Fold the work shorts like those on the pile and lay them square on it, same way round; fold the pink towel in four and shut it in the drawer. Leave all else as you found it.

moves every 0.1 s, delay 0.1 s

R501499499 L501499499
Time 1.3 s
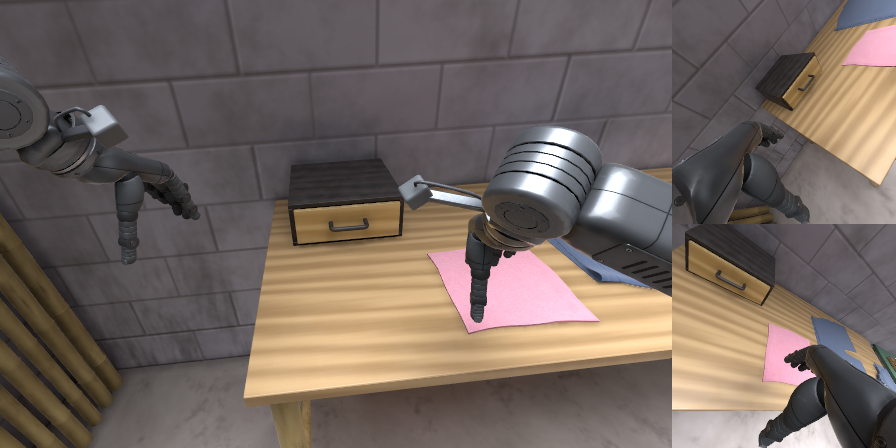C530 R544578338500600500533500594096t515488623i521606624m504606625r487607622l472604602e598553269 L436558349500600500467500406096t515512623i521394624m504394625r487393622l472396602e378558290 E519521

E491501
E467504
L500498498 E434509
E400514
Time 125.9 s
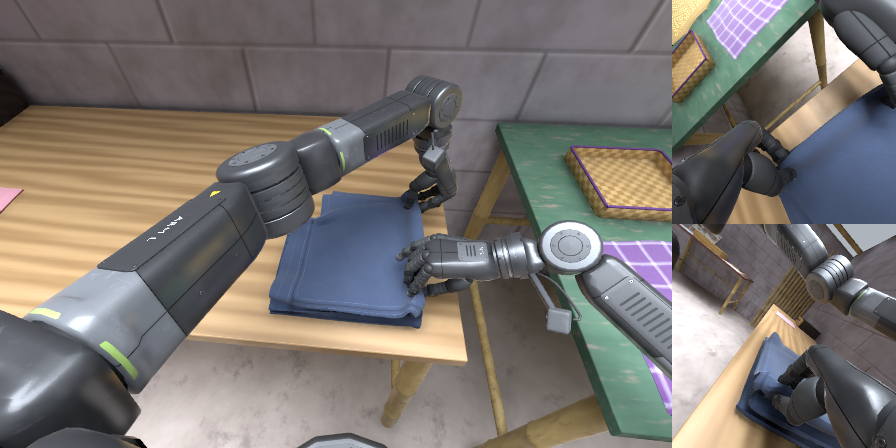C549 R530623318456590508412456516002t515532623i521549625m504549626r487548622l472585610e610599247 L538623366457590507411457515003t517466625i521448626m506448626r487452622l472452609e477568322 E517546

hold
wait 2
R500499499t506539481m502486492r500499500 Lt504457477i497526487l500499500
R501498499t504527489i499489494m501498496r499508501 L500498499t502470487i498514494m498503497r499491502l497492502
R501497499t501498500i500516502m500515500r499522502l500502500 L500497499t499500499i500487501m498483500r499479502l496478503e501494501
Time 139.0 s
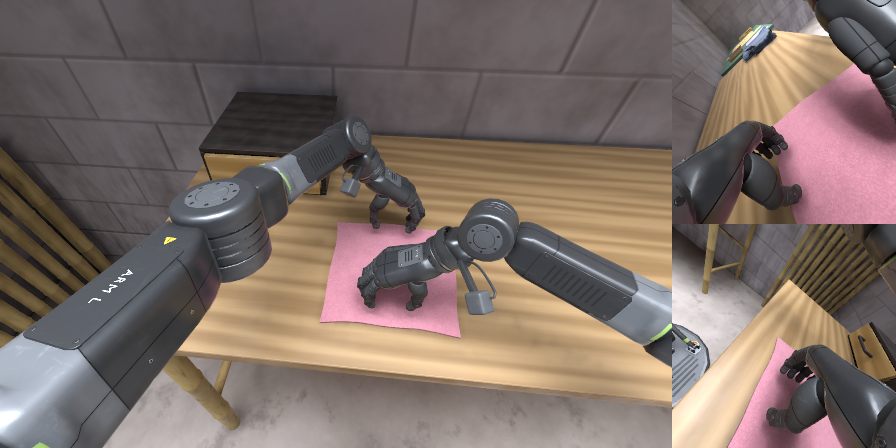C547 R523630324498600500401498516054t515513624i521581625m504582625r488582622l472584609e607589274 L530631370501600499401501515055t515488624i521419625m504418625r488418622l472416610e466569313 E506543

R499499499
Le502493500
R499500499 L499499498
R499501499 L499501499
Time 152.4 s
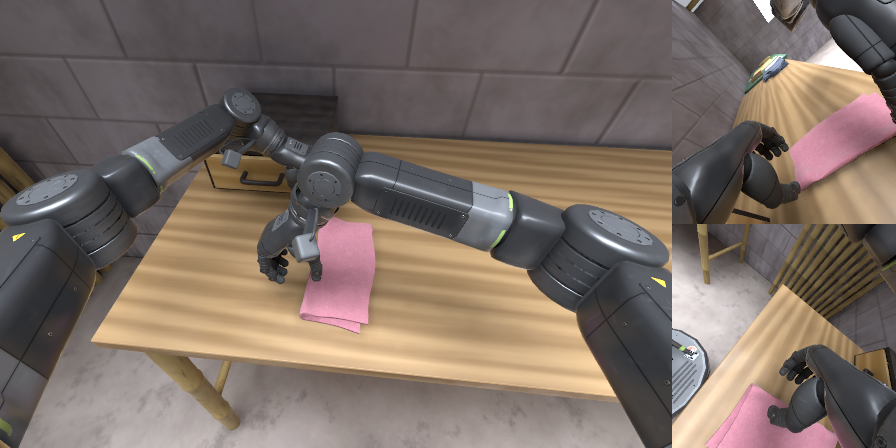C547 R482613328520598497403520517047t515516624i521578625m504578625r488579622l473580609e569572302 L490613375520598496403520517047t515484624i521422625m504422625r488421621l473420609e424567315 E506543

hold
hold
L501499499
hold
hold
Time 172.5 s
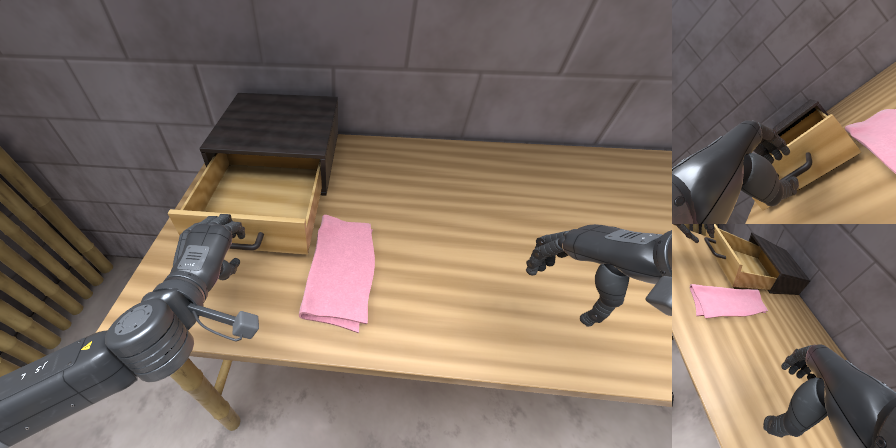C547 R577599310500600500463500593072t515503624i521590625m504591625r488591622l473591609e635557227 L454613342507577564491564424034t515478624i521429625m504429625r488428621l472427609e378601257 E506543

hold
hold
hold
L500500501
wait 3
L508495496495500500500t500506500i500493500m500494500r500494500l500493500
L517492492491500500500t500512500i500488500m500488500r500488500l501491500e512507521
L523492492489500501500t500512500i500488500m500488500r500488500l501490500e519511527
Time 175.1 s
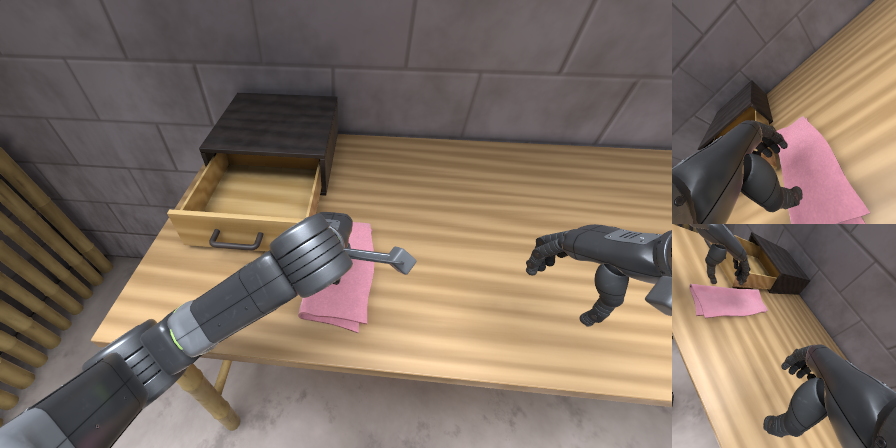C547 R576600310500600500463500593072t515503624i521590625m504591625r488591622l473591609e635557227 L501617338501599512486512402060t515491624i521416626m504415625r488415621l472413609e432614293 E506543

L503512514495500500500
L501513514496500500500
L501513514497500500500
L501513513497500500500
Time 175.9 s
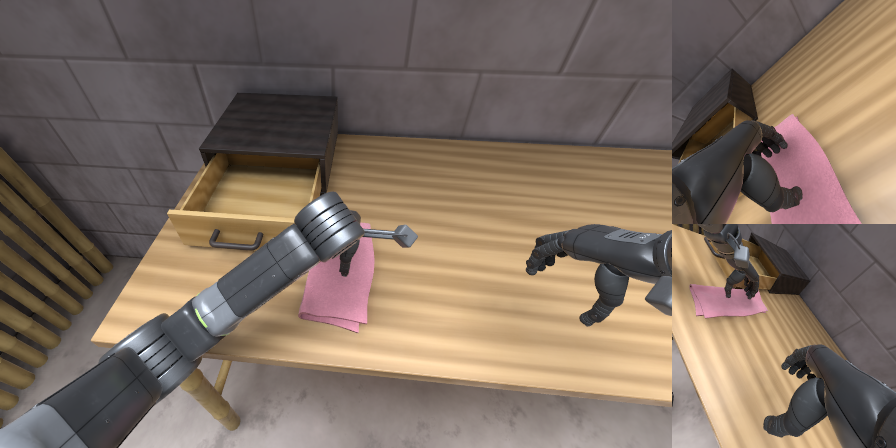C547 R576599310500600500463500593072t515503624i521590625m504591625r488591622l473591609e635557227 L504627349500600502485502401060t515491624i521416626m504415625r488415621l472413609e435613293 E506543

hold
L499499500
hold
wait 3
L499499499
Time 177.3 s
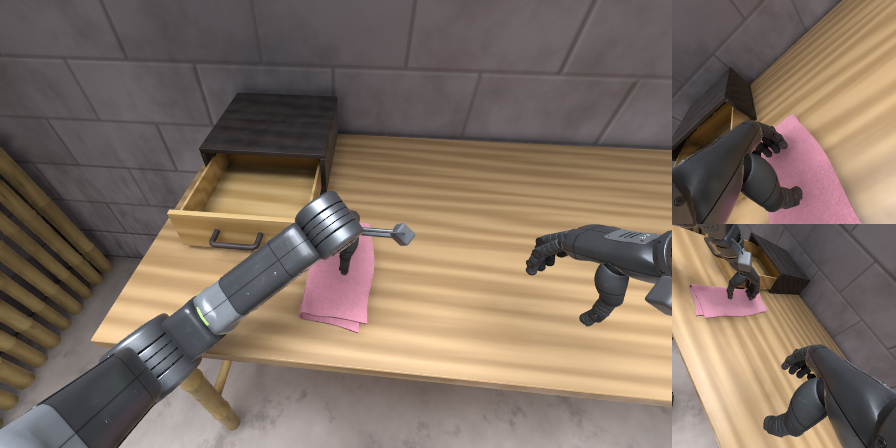C547 R576599310500600500463500593072t515503624i521590625m504591625r488591622l473591609e635557227 L504628350500600502485502401060t515491624i521416626m504415625r488415621l472413609e435613293 E506543

L499506500
L498507499
L497508499
L497508499
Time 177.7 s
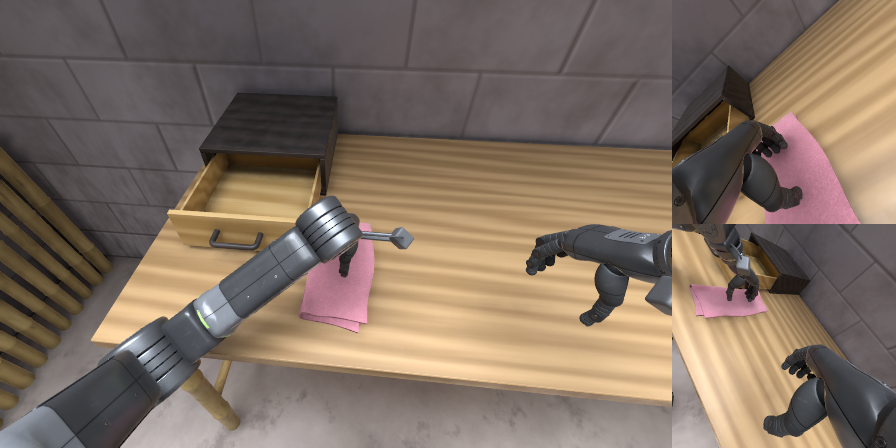C547 R576600310500600500463500593072t515503624i521590625m504591625r488591622l473591609e635557227 L503631350500600502485502401060t515491624i521416626m504415625r488415621l472413609e434614292 E506543

L498507500
L499507500
L498507500
L498508500
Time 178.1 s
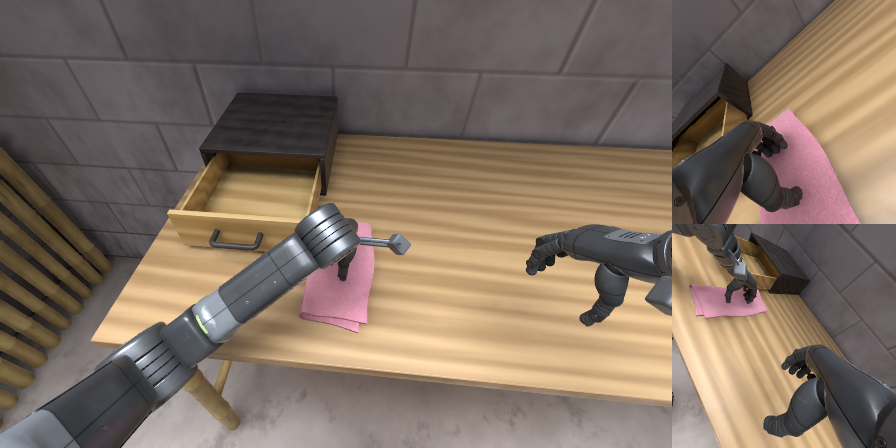C547 R576599310500600500463500593072t515503624i521590625m504591625r488591622l473591609e635557227 L503634350500600502485502401060t515491624i521416626m504415625r488415621l472413609e433615291 E506543

L498506500
L498505499
L498505499
Lt500500501i500499500
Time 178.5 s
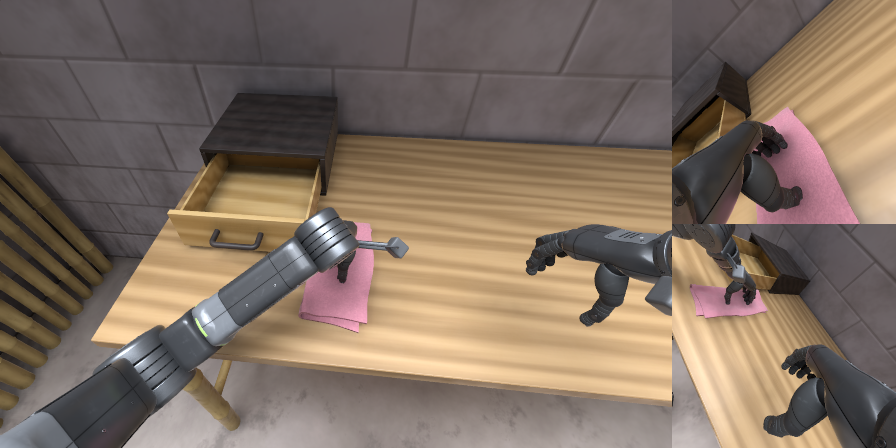C547 R576599310500600500463500593072t515503624i521590625m504591625r488591622l473591609e635557227 L503636350500600502485502401060t515490624i521416625m504415625r488415621l472413609e433616291 E506543

hold
Lm500500501
hold
Lt500496500i500505500m500505500r500505500l500505500
L498504500
Lm500505500r500505500l500505500
Li500505500m500505500r500505500l500505500
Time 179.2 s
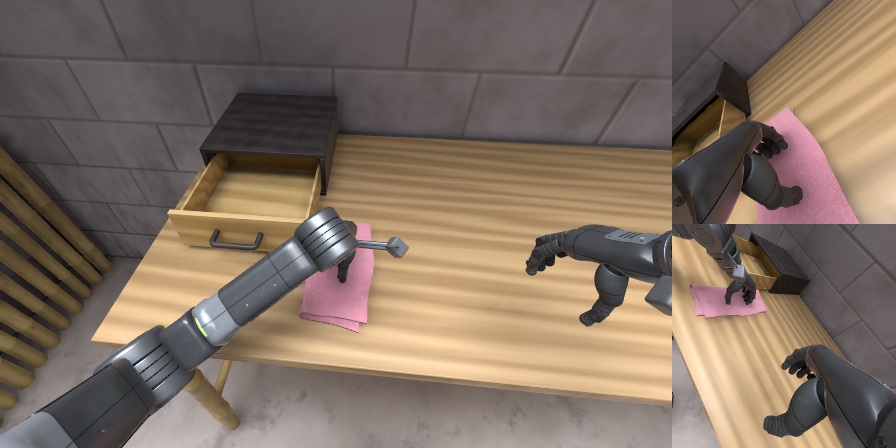C547 R576599310500600500463500593072t515503624i521590625m504591625r488591622l473591609e635557227 L503635350500600502485502401056t515490625i521419626m504419625r488420622l472417609e433616291 E506543

Lt500496500i500505500m500505500r500505500l500505500
Li500505500m500505500r500505500l500505500
Lt500495500i500505500m500505500r500505500l500505500
Li500505500m500505500r500505500l500505500
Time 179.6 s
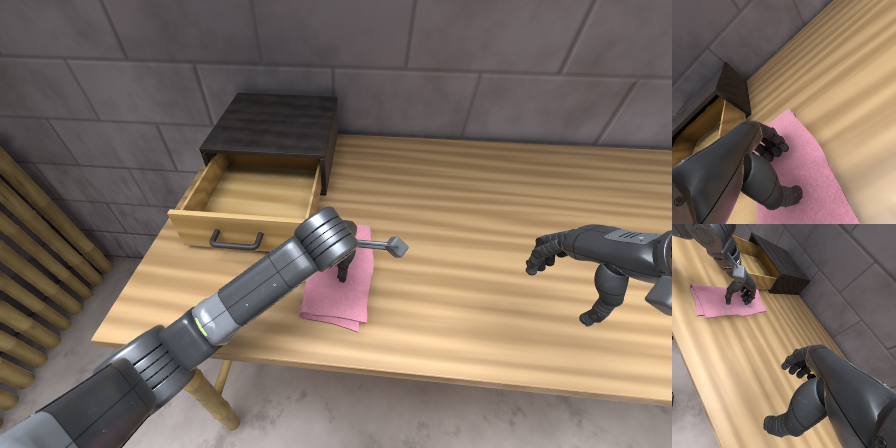C547 R576599310500600500463500593072t515503624i521590625m504591625r488591622l473591609e635557227 L503635350500600502485502401051t515489625i521423626m504423625r488425622l472423609e433616291 E506543

Li500506500m500505500r500505500l500505500
Lt500494500i500506500m500505500r500505500l500505500
Li500506500m500505500r500505500l500505500
Lt500494500i500506500m500505500r500505500l500505500
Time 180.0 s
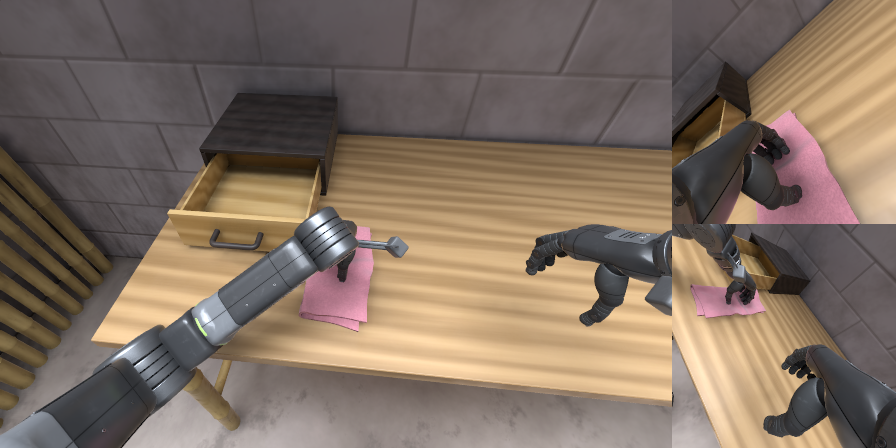C547 R576599310500600500463500593072t515503624i521590625m504591625r488591622l473591609e635557227 L503635351500600502485502401044t515488625i521429626m504429625r488432622l472430609e433616291 E506543

L499503499t500493500i500506500m500505500r500505500l500505500
Lt500493500i500507500m500505500r500505500l500505500
Lt500492500i500507500m500505500r500505500l500505500
Lt500492500i500507500m500505500r500505500l500505500
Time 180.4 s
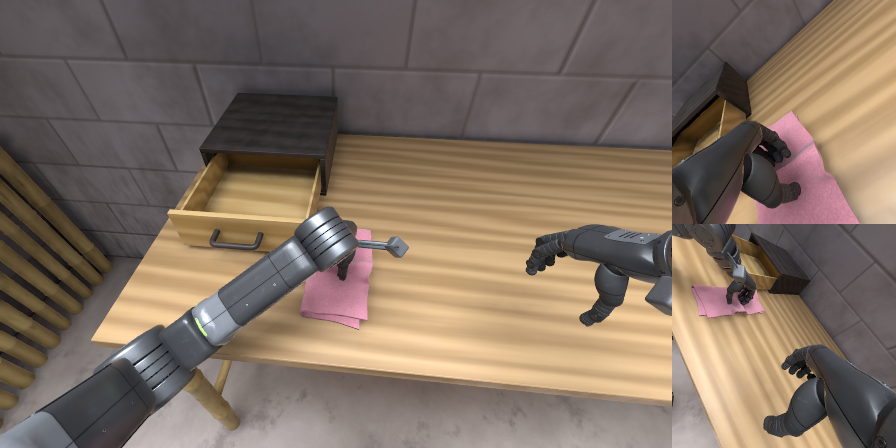C547 R576599310500600500463500593072t515503624i521590625m504591625r488591622l473591609e635557227 L503635350500600502486502401033t515484625i521436626m504435625r488438622l472436609e433616291 E506543

Lt500492499i500508499m500505500r500505500l500505500
L498503500t500491499i500508499m500505500r500505500l500505500
Lt501491499i500508499m500505500r500505500l500505500
L499502499i500507499m500505500r500505500l500505500
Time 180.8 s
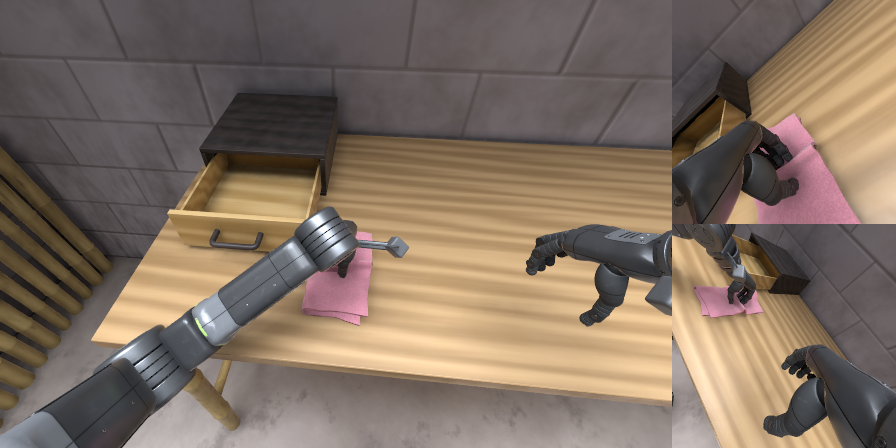C547 R576599310500600500463500593072t515503624i521590625m504591625r488591622l473591609e635557227 L503635350500600502485502401021t514478625i521443626m504440625r488444622l472442609e433616291 E506543

L499502499t501493500i500508499m500505500r500505500l500505500
Lt501493500i500507499m500505500r500505500l500505500
Lt501492500i500507498m500506500r500505500l500505500
Lt501491499m500506499
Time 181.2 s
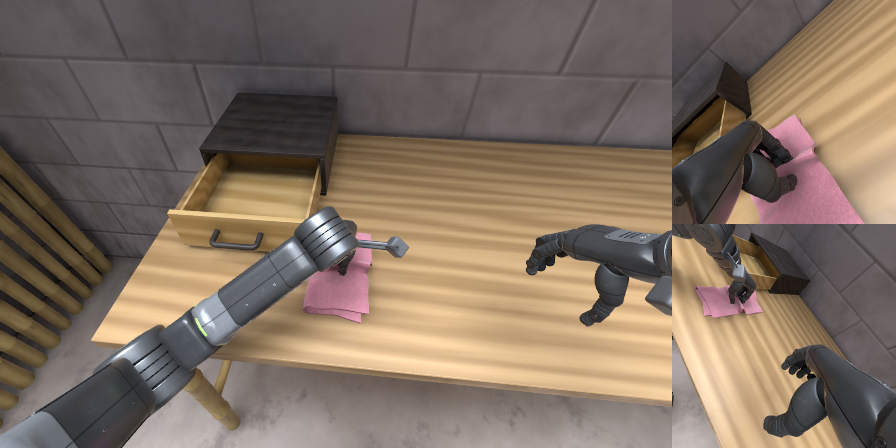C547 R576599310500600500463500593072t515503624i521590625m504591625r488591622l473591609e635557227 L503635350500600502485502401011t514473625i521449626m504446626r487450622l472448609e433616291 E506543

L499501499t501496499m500506499
Lt501487497i499505498m500503498e498498502
Lt503471490i498513494m501507496
Lt506457481i497521490m501510494
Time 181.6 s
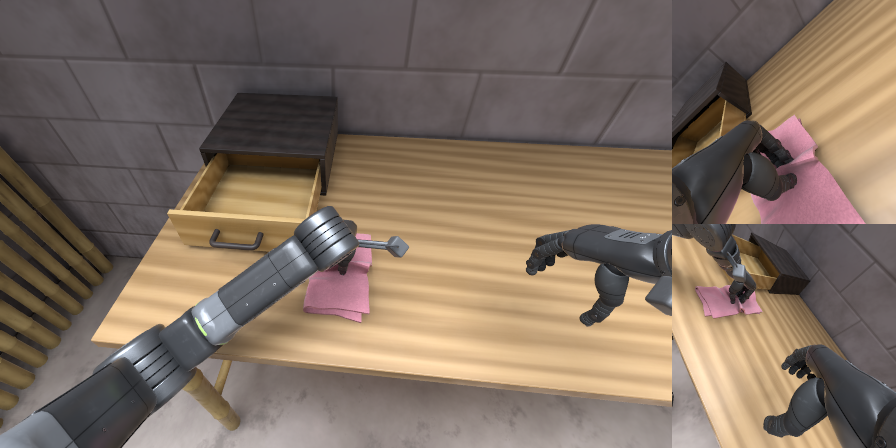C547 R576599310500600500463500593072t515503624i521590625m504591625r488591622l473591609e635557227 L503635350500600502485502401007t514471625i521450625m504449626r487452622l472451609e433615291 E506543

Lt507455477i497524488m501512494
hold
Lt507455476i497525486m502513493
L498501500m503513493
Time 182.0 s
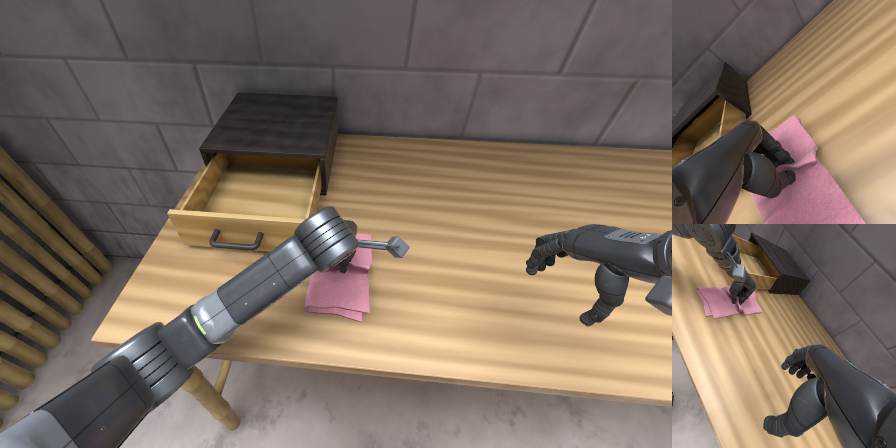C547 R576599310500600500463500593072t515503624i521590625m504591625r488591622l473591609e635557227 L503635350500600502485502401003t514468625i521451625m502450625r487452622l472451609e433615291 E506543

L498497500i497525486
L499492500m502514493
L500487501500501500500
L501484501500502500500
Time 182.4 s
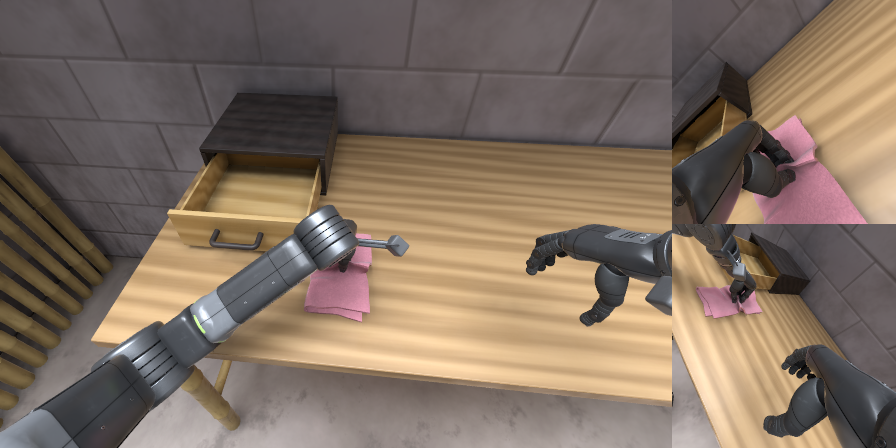C547 R576599310500600500463500593072t515503624i521590625m504591625r488591622l473591609e635557227 L503633350500600502485502401003t514467625i521450626m504449626r487452622l472451609e433614292 E506543

L501481500500502500500
L501480499499502500500
L501478500499502500500
L501477500500502500500
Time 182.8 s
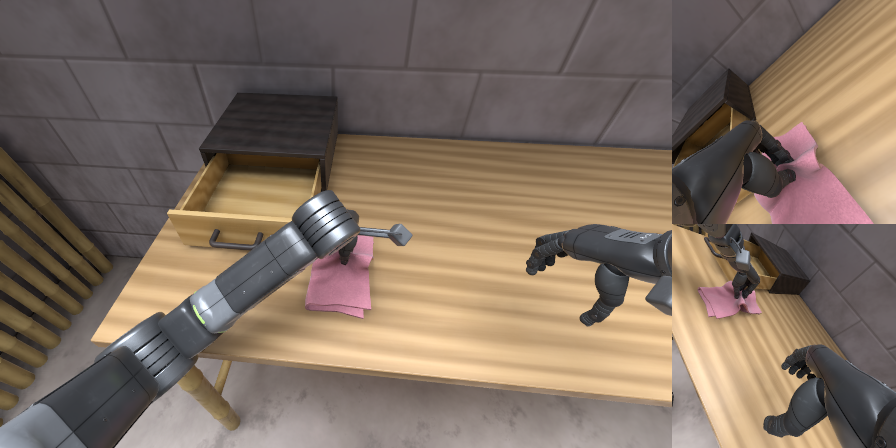C547 R576599310500600500463500593072t515503624i521590625m504591625r488591622l473591609e635557227 L503626350500600501483501402003t515467625i521450625m505449626r487453622l472451609e435611295 E506543

L501477500500502500500e499485513
L500476500500502500500e495480517
L500475501499502500500e497481516
L501476500499502500500
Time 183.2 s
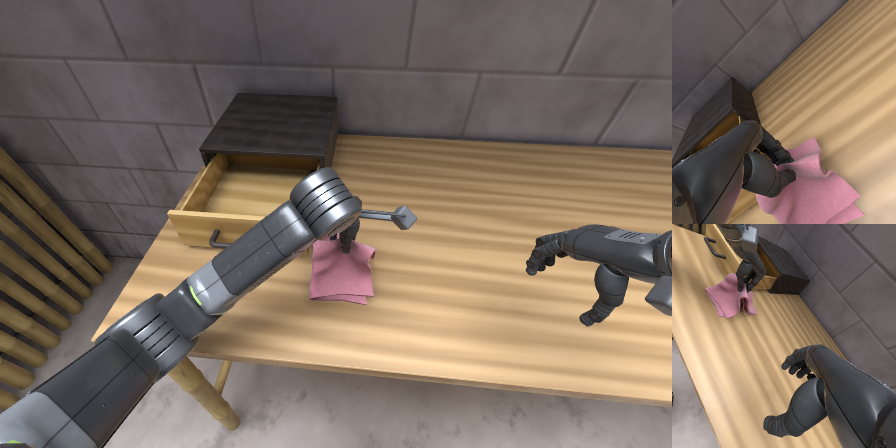C547 R576600310500600500463500593072t515503624i521590625m504591625r488591622l473591609e635557227 L504617350500600501480501402002t515467625i521450626m505449626r488453622l472451609e434605301 E506543

L501476500499502500500
L501477500500502500500
L501478500500502500500e500484511
L501480500499502500500e496480513
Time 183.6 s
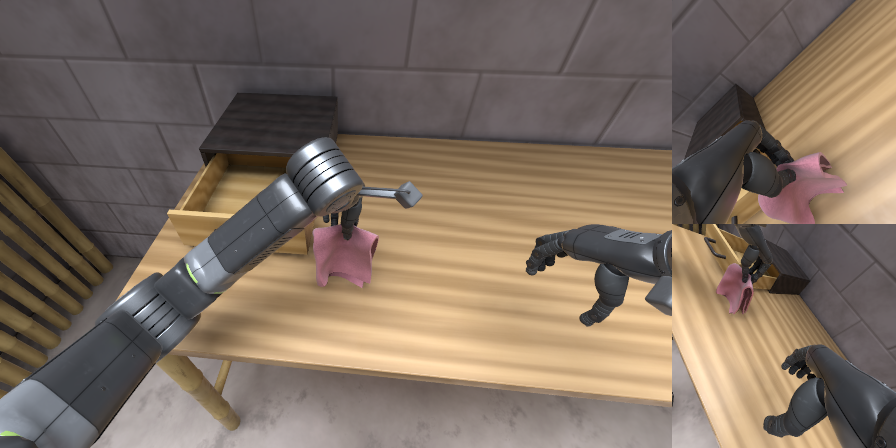C547 R576600310500600500463500593072t515503624i521590625m504591625r488591622l473591609e635557227 L505608351500600501477501403002t515467625i521450626m505450626r488453622l472451609e436600305 E506543

L499481500499502500500e497482511
L500482500
L500484499500502500500
L500487499
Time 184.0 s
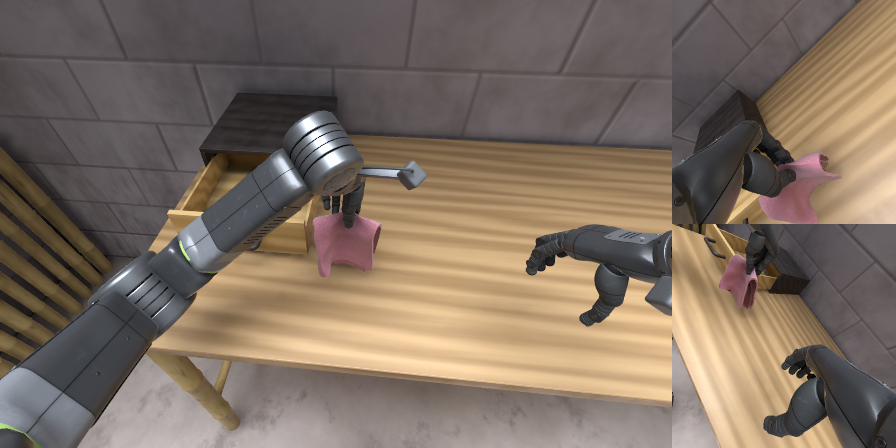C547 R576600310500600500463500593072t515503624i521590625m504591625r488591622l473591609e635557227 L505601351500600500475500403002t515467625i521450626m505450626r488453622l472451609e436594308 E506543

L500492500
hold
L499499499
hold
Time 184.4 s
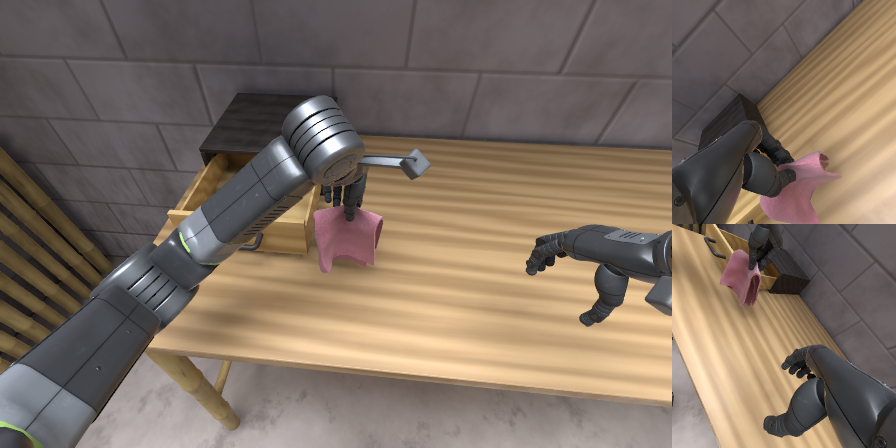C547 R576600310500600500463500593072t515503624i521590625m504591625r488591622l473591609e635557227 L506598351500600500474500404002t515467625i521450626m505450626r488453622l472451609e436593309 E506543

hold
hold
hold
hold
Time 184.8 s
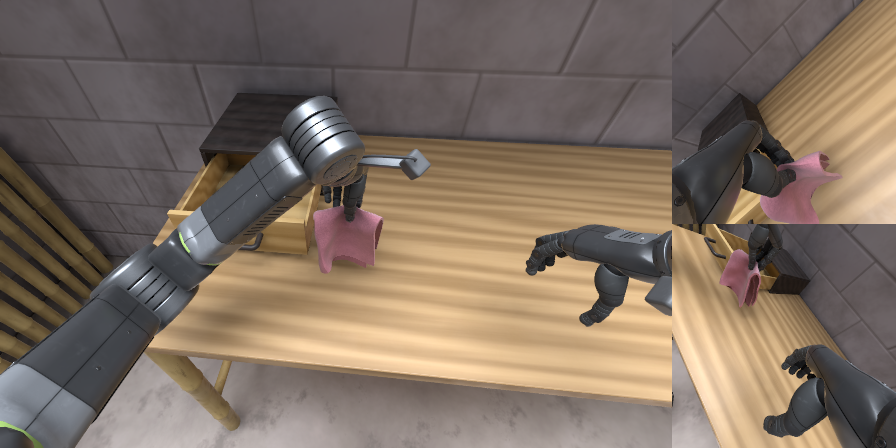C547 R576600310500600500463500593072t515503624i521590625m504591625r488591622l473591609e635557227 L506598351500600500474500403002t515467625i521450626m505450626r488453622l472451609e436594309 E506543

hold
hold
hold
L499494500500503500500
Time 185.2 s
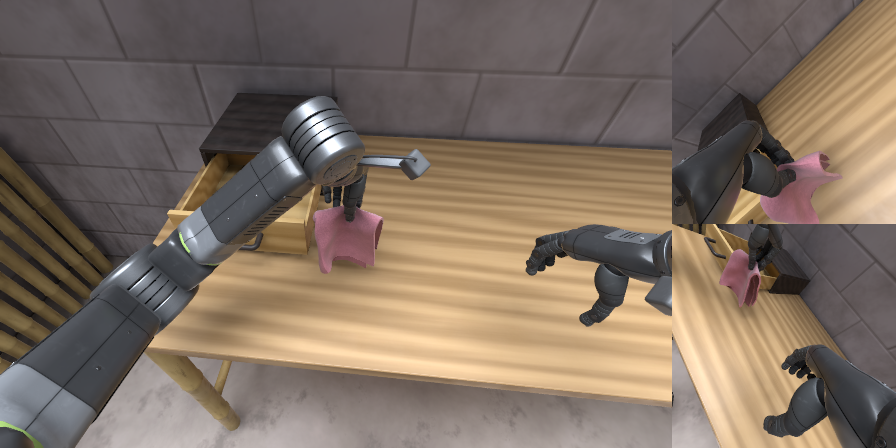C547 R576600310500600500463500593072t515503624i521590625m504591625r488591622l473591609e635557227 L506598351500600500474500403002t515467625i521450626m505450626r488453622l472451609e436594309 E506543

L499489500500505500500
L498484501500507499500
L498484501500508499500
L497483501500509500500
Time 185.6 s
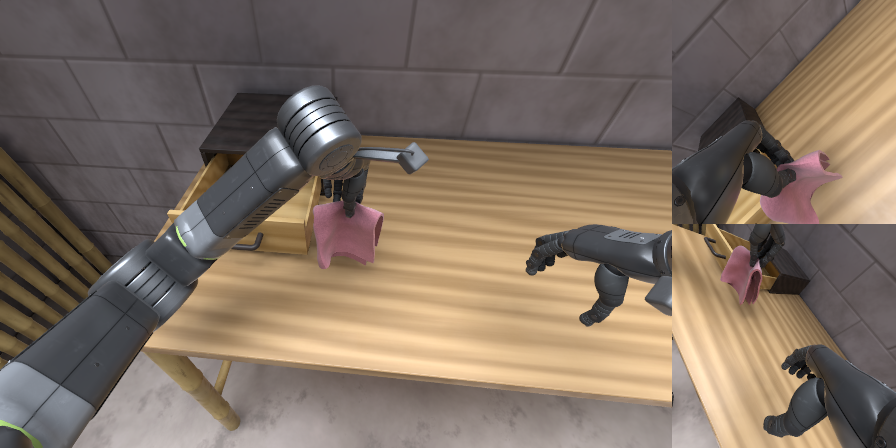C547 R576600310500600500463500593072t515503624i521590625m504591625r488591622l473591609e635557227 L505594351500600500467500406002t515467625i521450626m505450626r488453622l472451609e435591310 E506543

L497483501500510500500
L496482502500511500500
L495483502500512500500
L495484502500512500500
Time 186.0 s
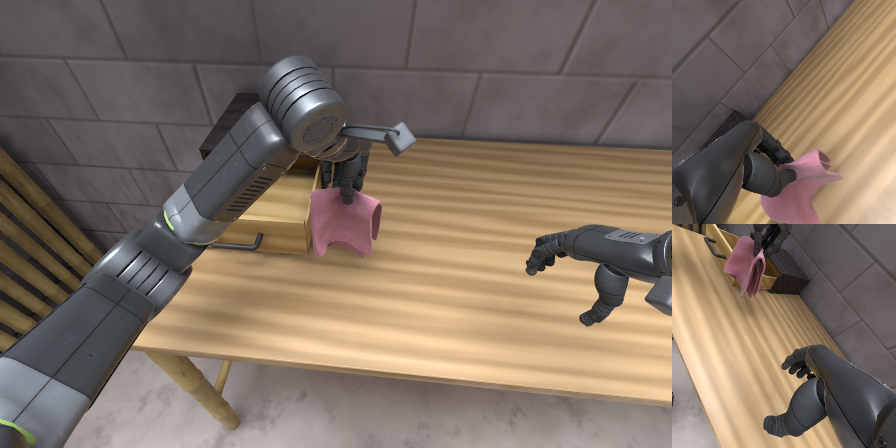C547 R576600310500600500463500593072t515503624i521590625m504591625r488591622l473591609e635557227 L505588352500600500454500411002t516467625i521450626m505450626r488453622l472451609e434587312 E506543

L494484502500513500500
L494486503500513500500
L492487503500514499500
L491489504500514499500
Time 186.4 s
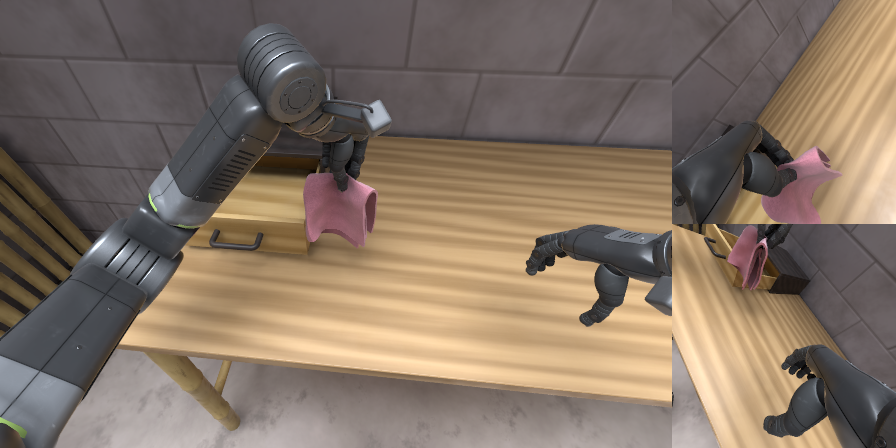C547 R576600310500600500463500593072t515503624i521590625m504591625r488591622l473591609e635557227 L503582353500600500439500421002t517467625i521450626m505450626r488453622l472451609e432584313 E506543

L488489505500515500500
L486489506500515500500
L485489506500515500500
L484490506500515500500
